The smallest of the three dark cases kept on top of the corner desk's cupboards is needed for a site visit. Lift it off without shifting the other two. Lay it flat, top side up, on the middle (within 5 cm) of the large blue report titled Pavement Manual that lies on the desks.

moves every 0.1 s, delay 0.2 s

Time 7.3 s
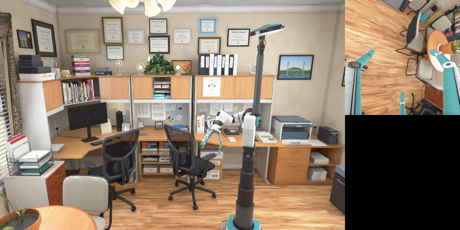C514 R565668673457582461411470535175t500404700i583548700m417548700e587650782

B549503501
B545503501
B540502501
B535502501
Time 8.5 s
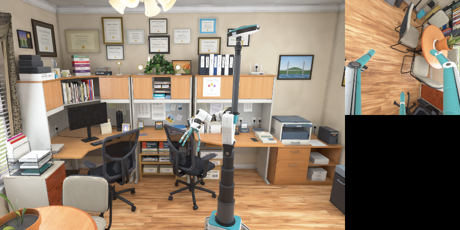C514 R530668685458581461411470534175t500404700i583548700m417548700e552650794

B516499503
B522499504
R499500500 B528498505
B534498506
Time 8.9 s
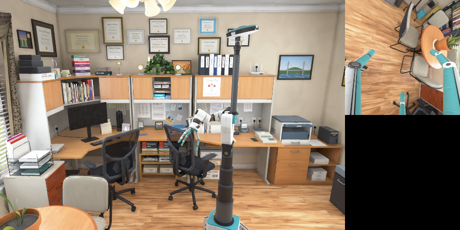C514 R526668687458581460411470534175t500404700i583548700m417548700e546650796

B540498507
B545498508
B550497508
B554497509
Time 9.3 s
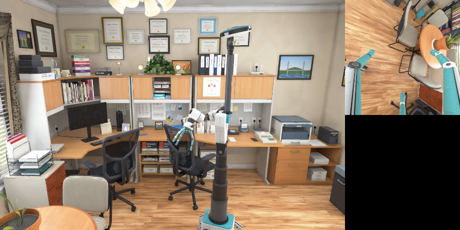C514 R513668691458581459410470532175t500404700i583548700m417548700e531650802

B559497510
B563497511
B566497512
B569497513
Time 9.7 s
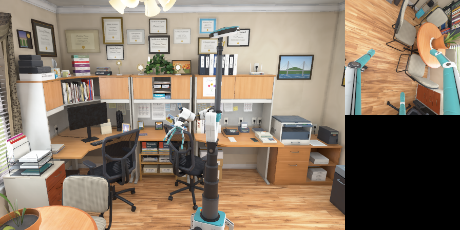C514 R492668698460581458409470530175t500404700i583548700m417548700e508650809

B572497513
B575497513
B576497513
B578496514
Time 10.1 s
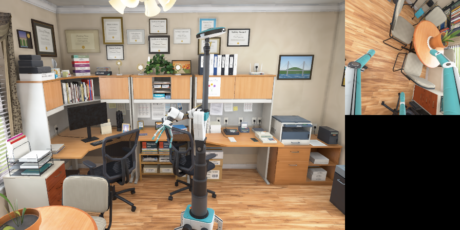C514 R467668705461581457408470526175t500404700i583548700m417548700e479650816

B579496514
B579496514
B578497514
B578497514
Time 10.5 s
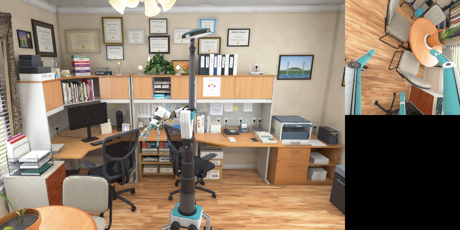C514 R439668713463581455407470523175t500404700i583548700m417548700e446650824

B577497514
B576496513
B574496513
B572497513
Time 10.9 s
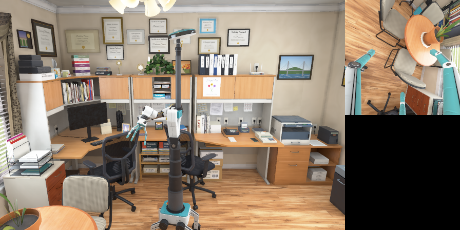C514 R411668718465581454406470519175t500404700i583548700m417548700e414650830

B568497512
B565497511
B561497511
B557498511
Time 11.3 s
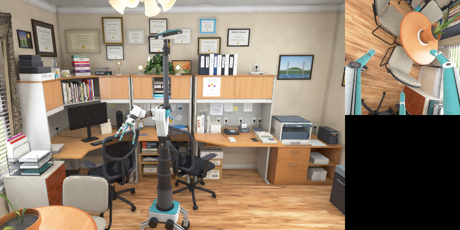C514 R386668723466581453406470516175t500404700i583548700m417548700e385650834

B552498510
B548498508
B543497507
B538498506
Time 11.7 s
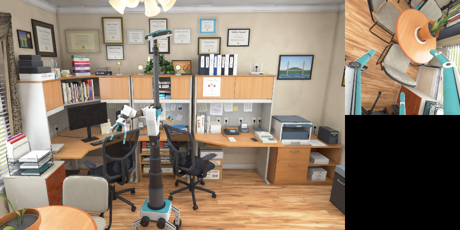C514 R366668725468581452405470513175t500404700i583548700m417548700e362650836

B532498506
B526499505
B520499504
B514499502
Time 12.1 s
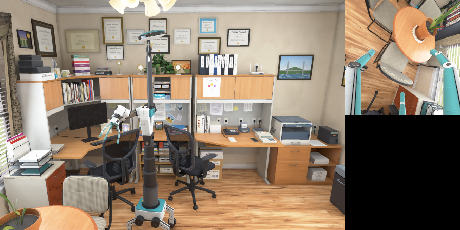C514 R354668727469581451405470511175t500404700i583548700m417548700e348650838

B508499501
B505499502
B510499506
B516498509
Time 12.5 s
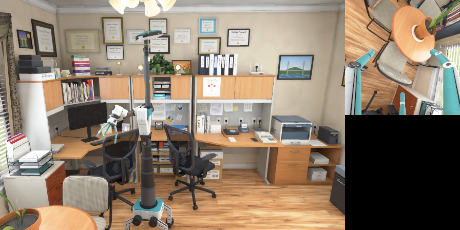C514 R350668727469581451405470511175t500404700i583548700m417548700e344650838

B515498508
hold
hold
hold
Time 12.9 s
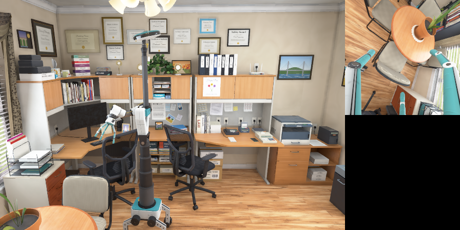C514 R345668727470582451405471509175t500404700i583548700m417548700e338650838

hold
hold
hold
hold
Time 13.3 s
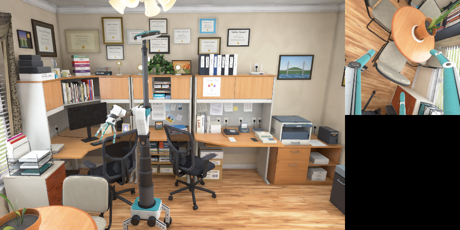C514 R347668727470581451405470509175t500404700i583548700m417548700e338650838

R499493501499499501500t500502500i498499500m502499500
R494487504499498502500t500508500i493496500m507496500
R488476509497497504500t500512500i490494500m510494500
R484466514496496506500t500511500i490495500m510495500
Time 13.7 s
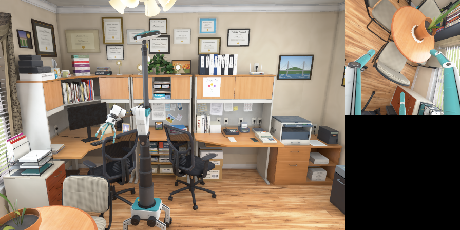C514 R346667727470581450405470509173t500407700i580546700m420546700e338649839

R478454519495495508500t500511500i491495500m509495500
R474444523494493510500t500503500i499500500m501500500
R470437527493492512500t500512501i485491502m515491502
R467432531491492514500t500501500i499499500m501499500
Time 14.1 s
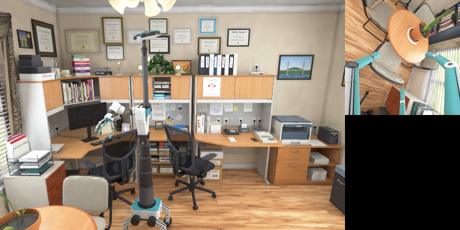C514 R339654733466576444407463505146t500421700i569540700m431540700e336645847

R467430534491493516500t500503499i498499499m502499499
R467429536491494517500t500506500i494496500m506496500
R468429537491495518500t500525501i470482500m530482500
R469430538490495519500t500502500i498499500m502499500
